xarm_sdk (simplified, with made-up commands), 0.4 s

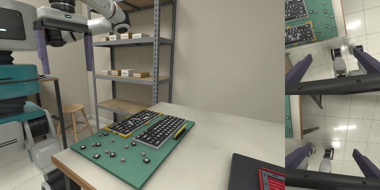R 415 -148 1018, 0 0 -100, 0 -100 0, 128. L 338 158 1014, 0 0 -100, 0 -100 0, 128. Base. Camera 831 -72 1049, -61 75 -24, 77 63 0
right.set_servo_cartesian([415.0, -147.7, 1017.7, -180.0, 0.0, 0.0])
right.set_gripper_position(850)
left.set_servo_cartesian([337.6, 158.1, 1014.2, 180.0, 0.0, 0.0])
left.set_gripper_position(850)
base.move(0.0, 0.0, 0.0)

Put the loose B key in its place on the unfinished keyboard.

right.set_servo_cartesian([414.9, -147.7, 1017.8, -180.0, 0.0, 0.0])
left.set_servo_cartesian([343.6, 156.7, 997.2, 180.0, 0.0, -1.5])
left.set_gripper_position(584)
base.move(0.1, 0.0, 0.0)
